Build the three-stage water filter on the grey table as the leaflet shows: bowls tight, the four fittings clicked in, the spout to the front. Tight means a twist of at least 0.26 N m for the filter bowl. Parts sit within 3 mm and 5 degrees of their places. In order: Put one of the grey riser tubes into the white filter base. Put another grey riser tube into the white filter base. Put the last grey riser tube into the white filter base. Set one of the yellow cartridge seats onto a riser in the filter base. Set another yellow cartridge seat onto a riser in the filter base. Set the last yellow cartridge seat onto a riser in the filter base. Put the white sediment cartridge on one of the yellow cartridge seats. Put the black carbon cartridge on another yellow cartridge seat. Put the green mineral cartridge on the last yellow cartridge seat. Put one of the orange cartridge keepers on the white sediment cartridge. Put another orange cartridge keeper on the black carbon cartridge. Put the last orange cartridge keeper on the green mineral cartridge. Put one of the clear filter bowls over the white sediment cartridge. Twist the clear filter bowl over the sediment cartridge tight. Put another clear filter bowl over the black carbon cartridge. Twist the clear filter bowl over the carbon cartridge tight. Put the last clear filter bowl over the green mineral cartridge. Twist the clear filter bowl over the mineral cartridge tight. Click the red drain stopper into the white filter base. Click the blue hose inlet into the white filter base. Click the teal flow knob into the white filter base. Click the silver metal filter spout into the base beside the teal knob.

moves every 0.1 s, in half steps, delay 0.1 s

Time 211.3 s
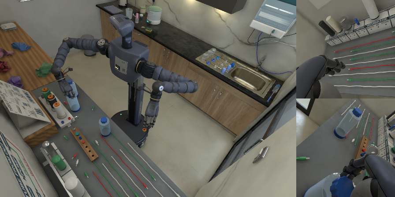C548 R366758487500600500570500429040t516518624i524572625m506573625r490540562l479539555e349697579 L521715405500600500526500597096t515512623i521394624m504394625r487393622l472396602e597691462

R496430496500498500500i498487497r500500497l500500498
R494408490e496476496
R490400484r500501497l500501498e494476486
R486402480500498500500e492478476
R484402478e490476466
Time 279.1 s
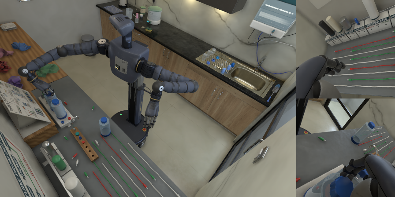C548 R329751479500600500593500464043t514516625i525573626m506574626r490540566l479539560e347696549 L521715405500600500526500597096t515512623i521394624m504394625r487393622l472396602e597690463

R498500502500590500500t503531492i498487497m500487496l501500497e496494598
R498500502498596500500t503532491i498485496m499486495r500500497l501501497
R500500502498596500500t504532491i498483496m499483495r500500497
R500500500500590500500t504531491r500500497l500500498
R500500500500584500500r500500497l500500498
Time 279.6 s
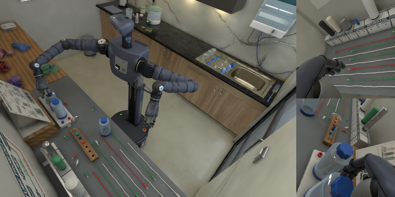C548 R329751479501600501533500406039t514519624i525573625m505574625r490540562l479540556e348694573 L521715405500600500526500597096t515512623i521394624m504394625r487393622l472396602e597690463

R500500500500580502500r500500497l500500498
R500500500500574502500e506478532
R500500502500570500500r500501497l500501498
R500500502500570500500
R500500500500572500500
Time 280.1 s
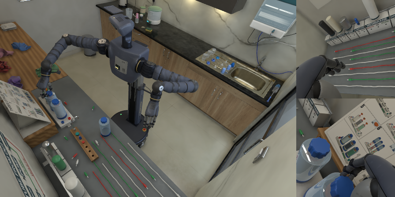C548 R329751479500600500464500407039t514519624i525573625m505574625r490541557l479541552e349690580 L521715405500600500526500597096t515512623i521394624m504394625r487393622l472396602e597690463

R500500500500576500500t505531491i497483496r499501499l500501499
R502500502502584500500
R500500500502594500500
R500500500502598500500t505531491r500501499
R502500500502598500500
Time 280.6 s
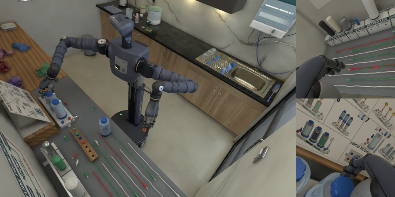C548 R329751479501600499407500462039t515519624i524573626m505574625r490542556l478542552e347693570 L521715405500600500526500597096t515512623i521394624m504394625r487393622l472396602e597690463

R502500500502598500500
R502500500504596500500
R502500500504582500500
R502500500502560500500e504506442
R502500500502532498500
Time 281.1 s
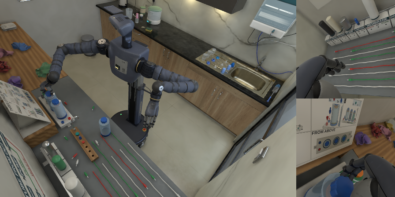C548 R329751479499600499409500541039t515519624i524573626m505574625r490543556l478542551e347698550 L521715405500600500526500597096t515512623i521394624m504394625r487393622l472396602e597690463

R502500500502512498500
hold
hold
R502498500502496500500t503522495i498488498m501489497
R502500500502494500500t501507499i499496499m500497499
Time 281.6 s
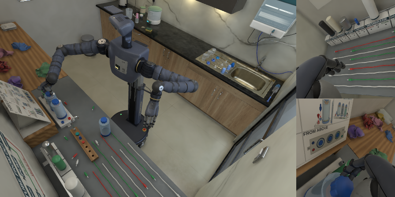C548 R329751479500600500409500542039t516519624i524573626m505574625r490543556l478542551e347698549 L521715405500600500526500597096t515512623i521394624m504394625r487393622l472396602e597691463

R502500500500492500500t500499500i500501500m500501500
R502500500500486500500t499498500i500502500m499502500
R500500500500468498500t499497500i500503500m500503500
R500500500500448498500t499495500i500503500m500504500r500500501
R500500502498426500500t499493500i500507500m501507500r500498503l500498504
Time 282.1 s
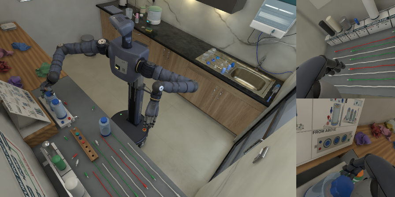C548 R329752479500600500401500511049t515514624i524578626m505579626r490542557l478542552e346697555 L521715405500600500526500597096t515512623i521394624m504394625r487393622l472396602e597691463

R500500502498410500500t500495500i500505500m501505500r500498506l500499504
R500498502500404500500t500498500r500499504l501497504e506482584
R500498502500404500500l501498503
R500500502498406500500r500500502l501499503
R500502500498408498500
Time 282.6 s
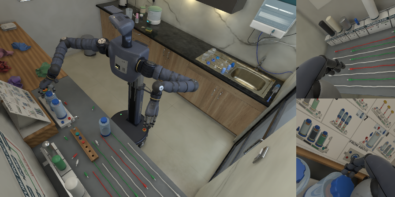C548 R329751479500600501424501435057t515511624i524582626m506583626r490541562l479538557e348693575 L521715405500600500526500597096t515512623i521394624m504394625r487393622l472396602e597690463

R498500500498416498500r500500502
R496498500498424500500i499500500r500500502l500500501
R498498500498428500500r500500502l500500501
R498500500498428498500r500500502
R498500500498428498500
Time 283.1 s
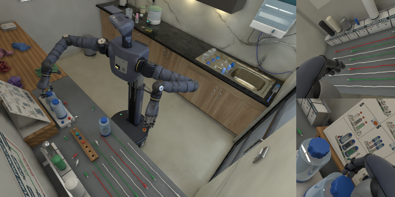C548 R329751479500600501488501401057t515511624i523582626m506583626r490540565l479539559e349692579 L521715405500600500526500597096t515512623i521394624m504394625r487393622l472396602e597690463

R500500500500424500500e492508468
R500500500500416500500
R500498498498410500500
R500500498498406500500
R500502500500404500500e494508406
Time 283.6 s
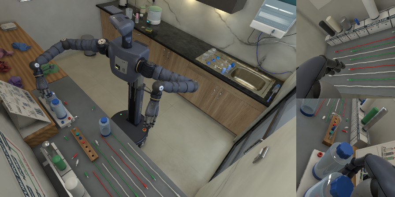C548 R329751479500600499570499429057t515511624i523582626m506583626r490541566l479539559e347696565 L521715405500600500526500597096t515512623i521394624m504394625r487393622l472396602e597690463

R502500500502404500500
R502498500502408500500
R500500500502422500500
R500500500500446502500
R500500502502474502500
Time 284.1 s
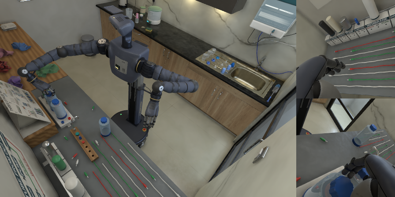C548 R329751479501600499599499487057t515511624i523582626m506583626r490541566l479539559e348697542 L521715404500600500526500597096t515512623i521394624m504394625r487393622l472396602e597690463

hold
hold
hold
R500500498500502500500t500505500i500496500m500495500
R500500498500506500500
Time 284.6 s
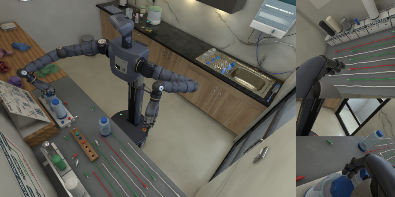C548 R329751479501600500599499489055t515512624i523581626m506582626r490541566l479539559e348697540 L521715405500600500526500597096t515512623i521394624m504394625r487393622l472396602e597690463

R500500500500508500500t500505500i500495500m500494500
R500500502500506500500t500504500i500495500m500494500
R500500502500508500500t500504500i500494500m500494500
R500500500500512500500t500499500i500494500m500494500
R500500500500528500500t501500500i500498500m500499500e494494532
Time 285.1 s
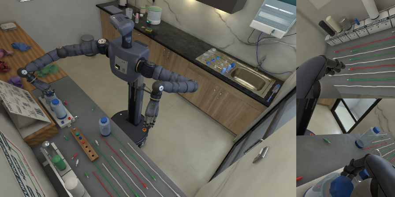C548 R329751479500600500598500479043t514515625i524574626m506573626r490541566l479539559e348697543 L521715405500600500526500597096t515512623i521394624m504394625r487393622l472396602e597690463

R500502502500548500500t502513498i500494499m500494498r500500499l500501499
R498502502500572500500t503526494i499489497m500490496r500500497l501501498
R498500502500590500500t504534491i498485496m500485494l501501497
R500500502500596500500t504532491r500500497
R500500502498596500500t504532491i498483496m499483495r500500497l500500498e508482598
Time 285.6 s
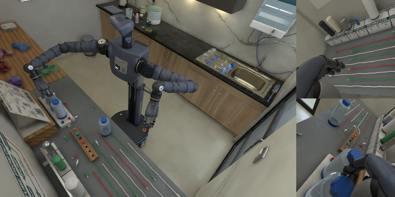C548 R329752479500600501556501417040t514518624i524573625m507573625r490541562l479540556e347696564 L521715405500600500526500597096t515512623i521394624m504394625r487393622l472396602e597691463

R502500502498592500500t505532491l500500498
R502500502500586500500r500500497l500500498
R500500502500580500500
R502500502500574500500m500483494r500501497l500501498
R502500502500570500500
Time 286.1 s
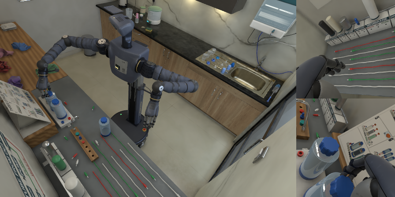C548 R328752479501600500490500401040t514518624i524573625m506573626r490541559l479540553e349692579 L521715405500600500526500597096t515512623i521394624m504394625r487393622l472396602e597690463

R502500502500570500500
R502500500500572502500t506532491r499501498l500501498
R502500500500576502500
R504500500502584500500
R502500500502594500500
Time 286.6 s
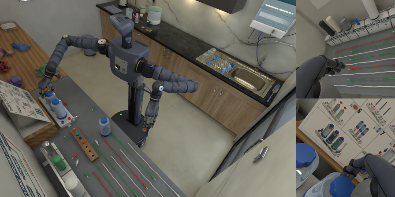C548 R328752479501600500427500432040t515518624i524573626m506573626r490542556l478542551e348693577 L521715405500600500526500597096t515512623i521394624m504394625r487393622l472396602e597690463

R502500500500598500500
R504500498500598502500e490512418
R502500498502598500500
R502500498502594500500
R502500498502580500500
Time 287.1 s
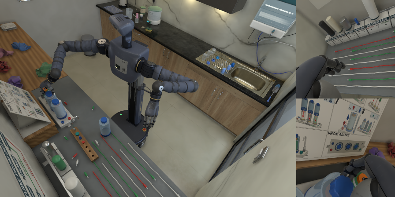C548 R329752479500600499403500523040t515518624i524573626m506573625r490542556l478542551e347697557 L521715405500600500526500597096t515512623i521394624m504394625r487393622l472396602e597690463

R502500498502562500500
R502500498502534500500
hold
hold
R500498498502498500500t504523495i498488498m500488497r500501500
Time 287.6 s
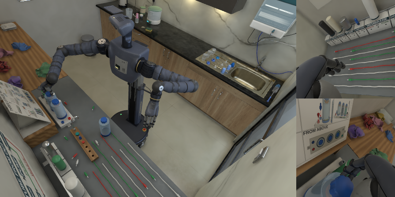C548 R329752480500600499410500543040t515518624i524573626m506573625r490542556l478542551e347699549 L521715405500600500526500597096t515512623i521394624m504394625r487393622l472396602e597690463

R500500498502494500500t501507499i499496499m500497499r500501500
R500500498500492500500t500499500i500501500m500501500r500499500
R500500498500486500500t500498500i500502500m500502500r500499500
R500500498500468500500t499497500i500503500m500503500e496488526
R500500498500446500500t499496500i500504500m500504500l500500501
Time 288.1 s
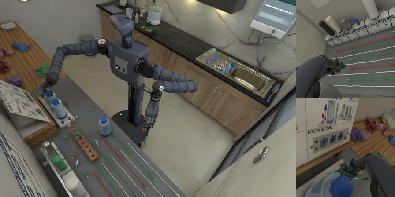C548 R329752479500600500404500529045t515516624i524576626m506576626r490542556l478542551e347698552 L521715405500600500526500597096t515512623i521394624m504394625r487393622l472396602e597690463

R500498500498426500500t500494500i500507500m500508500r500498503l500499501
R502500502498412500500t500496500i500505500m500507499r500499506l501498505
R500500504500404500500t500498500m500503500r500499505l501499504
R500500504500402500500e508476578
R500500502498404498500t500501500m500499500r500500502l501498503
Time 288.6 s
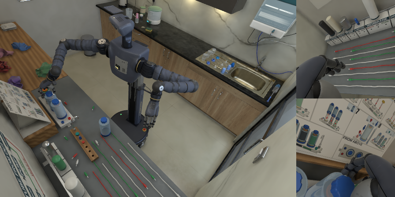C548 R329752479500600501419501442057t515510624i524582626m506583626r490540562l478540556e347693572 L521715405500600500526500597096t515512623i521394624m504394625r487393622l472396602e597691463

R500498500498408498500r500500502l501498503
R498498500498416500500r500500502
R498498500498424500500r500500502l500500501
R498500500498428500500r500500502l500501501
R498500500498430498500
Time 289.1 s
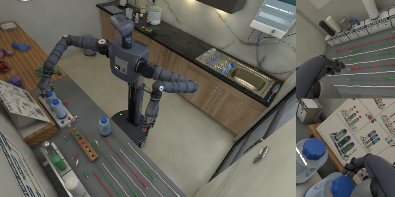C548 R329752479500600500481500402056t515511624i524582626m506582625r490540565l479539559e349692580 L521715405500600500526500597096t515512623i521394624m504394625r487393622l472396602e597691462

R498500500500430498500l500501501
R500500500500426500500
R500500500498420500500
R500500500500412500500
R500500498500406500500e490508418
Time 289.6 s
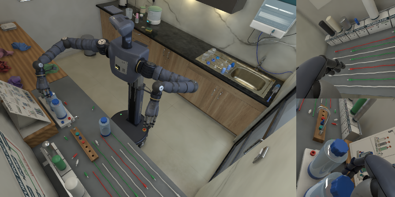C548 R329752479500600500546500411056t515511624i524582626m506582625r490540566l479539559e347696570 L521715405500600500526500597096t515512623i521394624m504394625r487393622l472396602e597691462

R500500498500404500500
R500498498500402500500
R502500500500406500500
R500500500500422502500
R500500502502444502500
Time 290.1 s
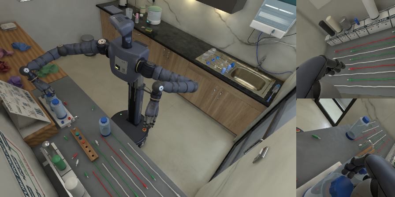C548 R329752479501600499598499482056t515511624i524582626m506582625r490540566l479539560e348697545 L521715405500600500526500597096t515512623i521394624m504394625r487393622l472396602e597691463

R500500502504470502500
hold
hold
hold
R500500500500504500500t500505500i500495500m500495500
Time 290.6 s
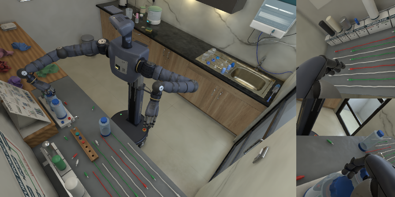C548 R329752479500600500600500490056t515512624i524582626m506582625r490540566l479539560e348697540 L521715405500600500526500597096t515512623i521394624m504394625r487393622l472396602e597691463

R500500500500506500500
R500500502500506500500t500505500i500495500m500495500
R500500502500508500500t500504500i500494500m500495500
R500500500500508500500t500504500i500494500m500495500
R500500500500512500500t500499500i500494500m500495500
